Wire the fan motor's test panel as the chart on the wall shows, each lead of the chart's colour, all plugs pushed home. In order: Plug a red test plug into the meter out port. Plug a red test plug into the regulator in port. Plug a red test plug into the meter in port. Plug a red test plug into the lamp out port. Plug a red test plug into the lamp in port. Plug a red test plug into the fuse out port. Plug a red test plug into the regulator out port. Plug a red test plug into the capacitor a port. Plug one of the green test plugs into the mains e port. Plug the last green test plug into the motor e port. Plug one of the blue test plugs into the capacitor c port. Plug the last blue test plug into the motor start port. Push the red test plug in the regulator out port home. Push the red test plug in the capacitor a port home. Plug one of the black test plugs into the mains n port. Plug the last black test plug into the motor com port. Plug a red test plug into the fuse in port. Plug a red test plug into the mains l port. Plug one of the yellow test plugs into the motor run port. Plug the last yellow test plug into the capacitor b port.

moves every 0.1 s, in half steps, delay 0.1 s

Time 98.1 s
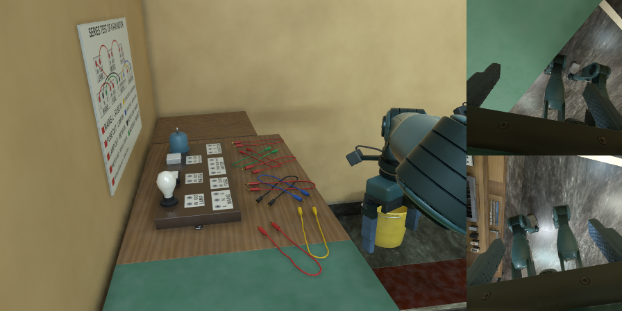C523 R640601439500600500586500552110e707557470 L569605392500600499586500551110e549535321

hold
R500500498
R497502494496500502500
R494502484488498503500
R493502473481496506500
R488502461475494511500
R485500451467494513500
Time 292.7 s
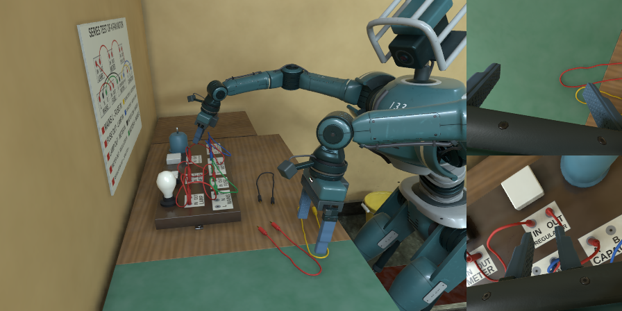C523 R458621580458590509521500598028e552567600 L534608402482598498489500599110e614542378

R496510500
hold
hold
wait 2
R500500502
hold
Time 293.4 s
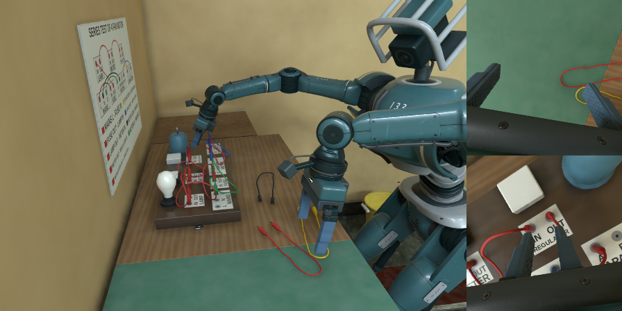C523 R456625580458590509521500598028e551569599 L534608402483598498489500599110e614542378

hold
hold
R498510496500498500500
R495518492500496500500
R491524495
R488524501500500500500
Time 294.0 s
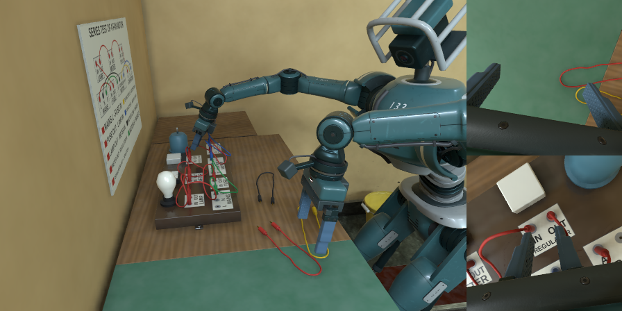C523 R456627579457590508519500598029e550570598 L534608402482598498489500599110e614542378

R486528505500502500500
R485528508
R485530508
R486530505500502500471
R490524505
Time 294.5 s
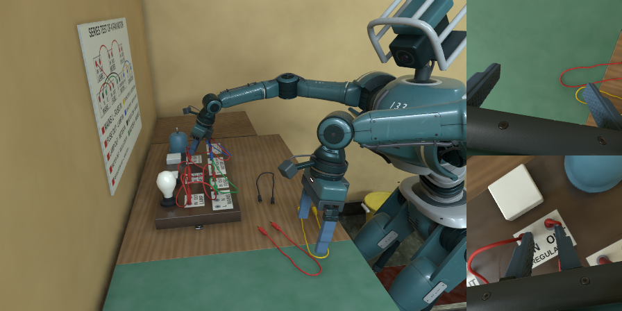C523 R453632581457590508520500598028e548574595 L535608402482598498489500599110e614542378

hold
R493524513
hold
hold
hold
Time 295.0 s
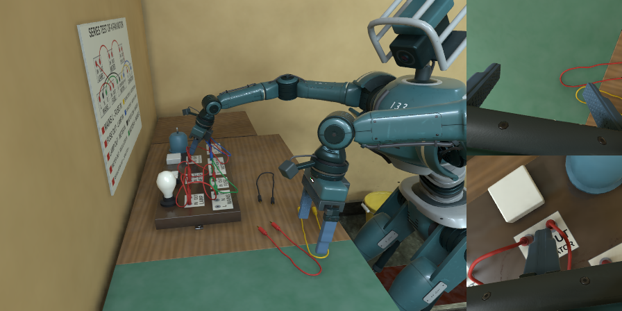C523 R452633581457590509521501598000e547575594 L535608402482598498489500599110e614542378

hold
R503502492e502490500
R512490481e505480506
R516474478
R519460486
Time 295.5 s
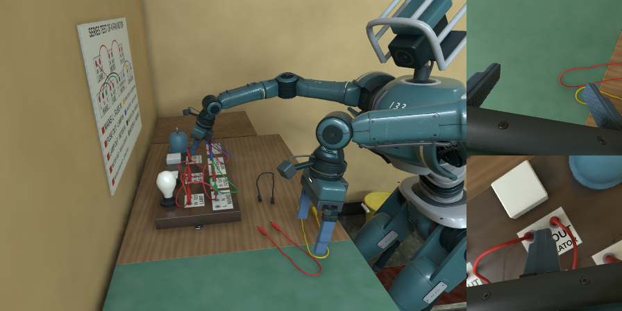C523 R453632578458590509521500598000e548573595 L534608402483598498489500599110e614542378

R519460494
R516466496
R510478499
hold
hold
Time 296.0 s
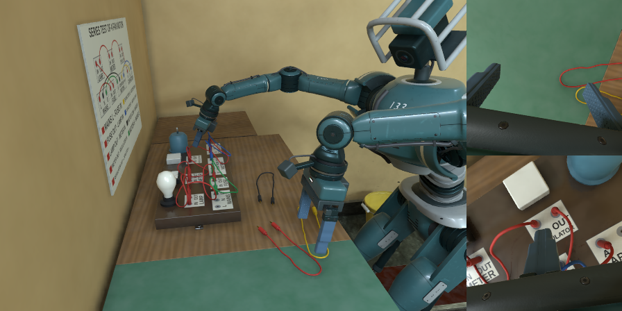C523 R457624577457590509521500598000e550568598 L534608402482598498489500599110e614542378

hold
R497502508500500500528
R494504521500502500500
R493506527
R495506525500504500500
R496504517
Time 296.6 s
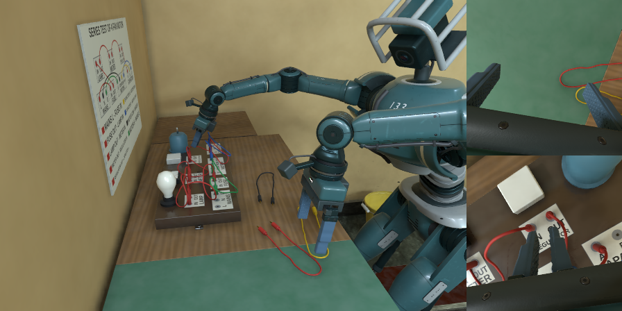C523 R456625580458590509522500598020e550569599 L534608402483598498489500599110e614542378

hold
hold
hold
R494514501
R488526501
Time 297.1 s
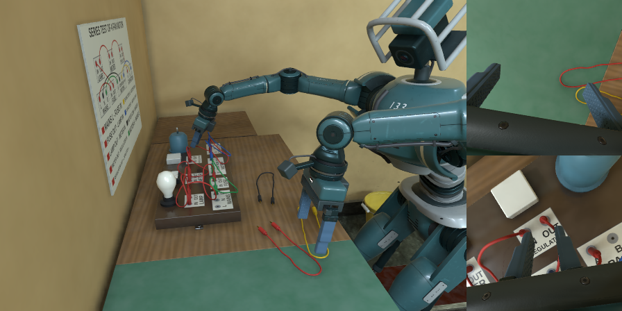C523 R455625583458590510523500597028e550569599 L534608402482598498489500599110e614542378

R484534504
R484532504
R484532502500500502500
R484532502
R490524503
